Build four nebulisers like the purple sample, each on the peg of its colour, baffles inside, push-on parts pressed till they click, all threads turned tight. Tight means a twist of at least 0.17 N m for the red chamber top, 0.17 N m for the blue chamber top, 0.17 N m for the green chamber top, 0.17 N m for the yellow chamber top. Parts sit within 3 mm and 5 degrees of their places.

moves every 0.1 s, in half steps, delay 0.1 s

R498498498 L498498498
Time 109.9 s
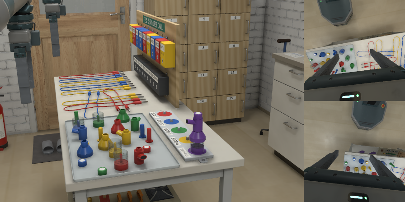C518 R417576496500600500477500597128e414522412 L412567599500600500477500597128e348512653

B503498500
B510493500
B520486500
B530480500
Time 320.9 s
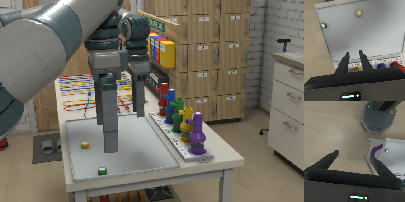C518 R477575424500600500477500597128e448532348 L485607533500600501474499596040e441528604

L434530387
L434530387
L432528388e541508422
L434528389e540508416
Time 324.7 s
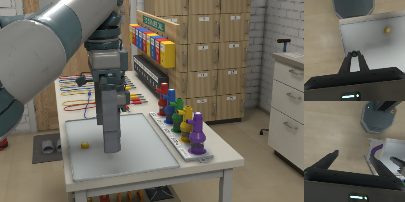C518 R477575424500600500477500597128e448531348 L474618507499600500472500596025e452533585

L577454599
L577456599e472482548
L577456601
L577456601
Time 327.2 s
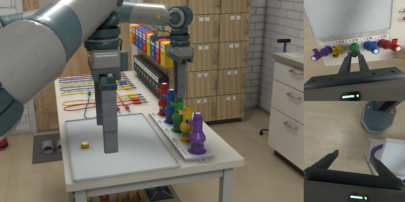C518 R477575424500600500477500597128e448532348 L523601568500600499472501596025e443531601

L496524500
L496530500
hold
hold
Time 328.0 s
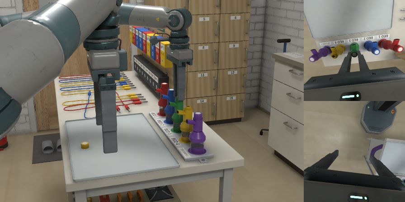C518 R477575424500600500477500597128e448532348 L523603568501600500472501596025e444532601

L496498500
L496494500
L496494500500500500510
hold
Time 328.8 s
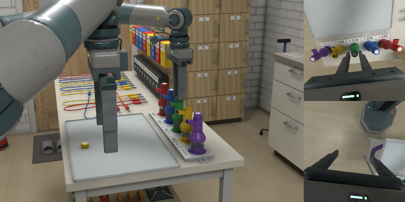C518 R477575424500600500477500597128e448532348 L523602567501600500472501596035e443532601

L494474499500500500505
L479460495
L458460487
L429472477
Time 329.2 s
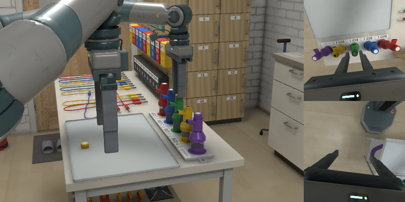C518 R477575424500600500477500597128e448532348 L522599567501600500472500596040e443530602

L403492466
L386512462e458492554
L380528458e462502549
L378538457e463504545
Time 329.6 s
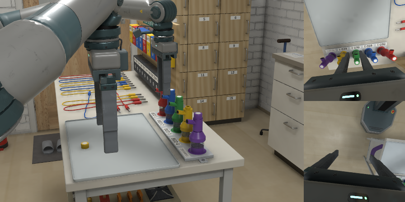C518 R477575424500600500477500597128e448532348 L507596562501600500472500596040e436526611

L378540455
L378540455
L376542457
L376542457
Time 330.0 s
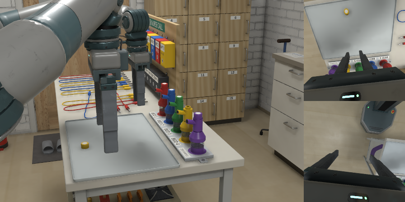C518 R477575424500600500477500597128e448532348 L486603554502600500472500596040e430527618

L378542457e490514513
L378540455e495514509
L380540454e502514502
L386538458e506514499
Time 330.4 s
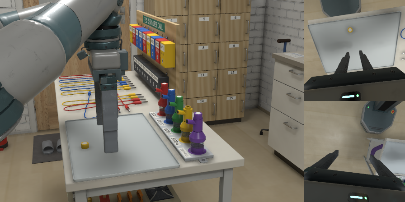C518 R477575424500600500477500597128e448532348 L464610546502600500472500596040e427529622

L399534464
L426528475
L452522484
L475520493
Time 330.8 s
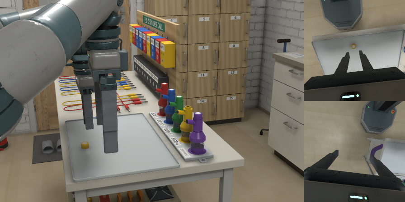C518 R477575424500600500477500597128e448532348 L446617539501600500472500596040e428532621

L490520497
L496514500
hold
hold
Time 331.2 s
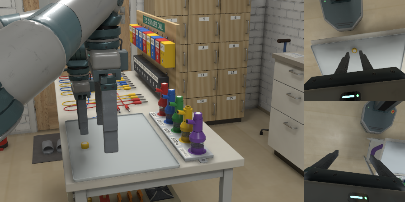C518 R477575424500600500477500597128e448532348 L444621538501600500472500596040e429534620

hold
L500510500
L500524500
L500546500500500502500
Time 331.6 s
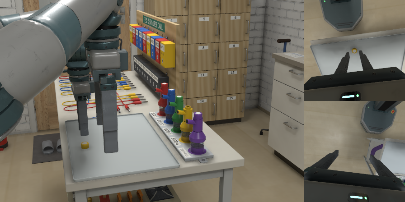C518 R477575424500600500477500597128e448532348 L444622538501600500472500596040e429535620

L498558500
L498558500
L496542500
L498522500
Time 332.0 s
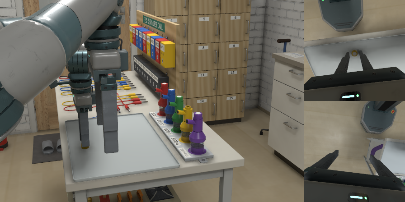C518 R477575424500600500477500597128e448532348 L444631538499600500472500596040e431542619

hold
hold
hold
L498500502500502500460
hold
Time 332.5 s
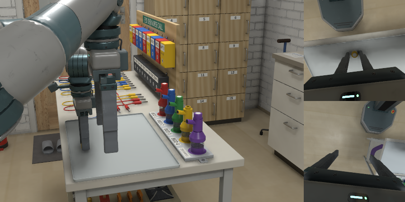C518 R477575424500600500477500597128e448532348 L444633538500600500472500596040e431544619

hold
hold
L498492500e500486502
L498478500
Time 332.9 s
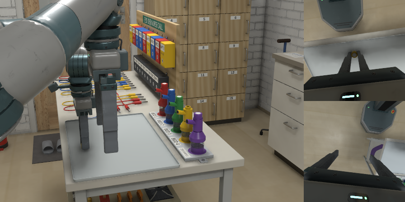C518 R477575424500600500477500597128e448532348 L444633538499600500473500596025e431544619

L510458501
L529440505
L557434507
L588438509
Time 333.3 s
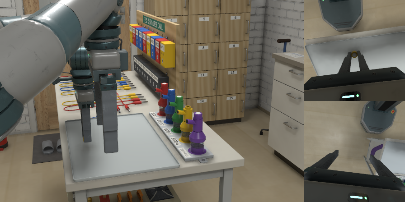C518 R477575424500600500477500597128e448532348 L447626539500600500473500596025e431539619

L608446511
L621448513e515472478
L623448515e519474473
L625448513e524476467
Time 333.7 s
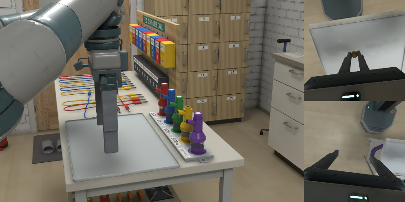C518 R477576424500600500477500597128e448532348 L467616540499600500473500596025e432533617

L625448513
L625448513
L623450515
L623448513
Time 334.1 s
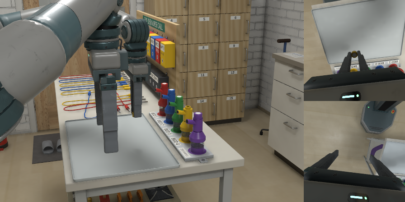C518 R477575424500600500477500597128e448532348 L492606543498600500473500596025e438529608

L625450515
L625452513
L621462513
L612476512
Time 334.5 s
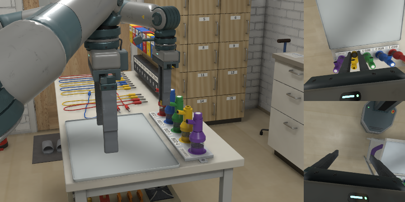C518 R477575424500600500477500597128e448532348 L515597545498600499473500596025e446528595

L590490511
L562502509
L533512506
L513518504
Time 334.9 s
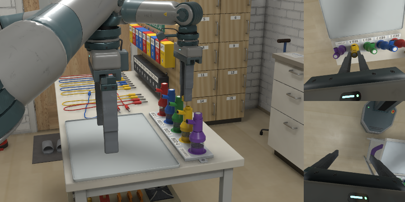C518 R478576424500600500477500597128e448532348 L528597546499600500473500596025e451530584

L502516502
L498510502
hold
hold
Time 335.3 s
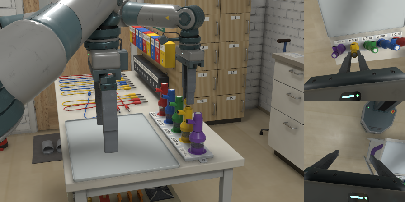C518 R477575424500600500477500597128e448532348 L529599546499600500473500596025e452531584

hold
L496504500500498498500e500498498
L496510500
L496516502
L496520502
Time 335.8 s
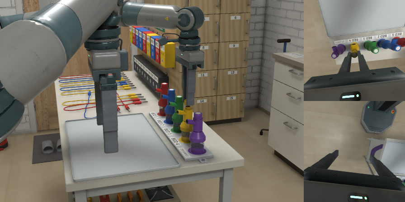C518 R477575424500600500477500597128e448532348 L528601546500600500472500596025e452531585

L496522502
L496524500
L496522500
L496530500
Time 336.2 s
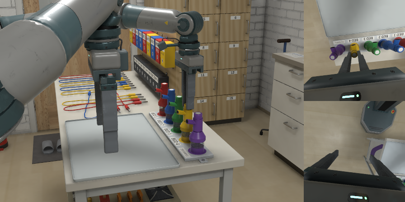C518 R477575424500600500477500597128e448532348 L528603546500600500472500596025e452532585

hold
hold
hold
L496512500
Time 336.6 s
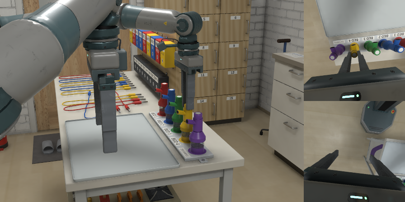C518 R477575424500600500477500597128e448532348 L528604546501600500472500596025e452533585

L496498500
L496494500
L496494500498502500510
hold
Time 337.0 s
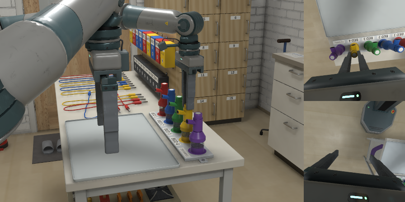C518 R478576424500600500477500597128e448532348 L528604546500600500472500596030e452533585

L496492500
L496486500
L494476501500500500535
L484458498
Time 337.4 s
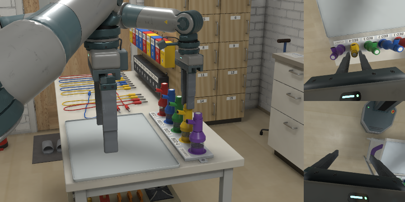C518 R477575424500600500477500597128e448532348 L528602546500600499473501596049e452532585

L469442494
L444440487
L421446482
L402456476
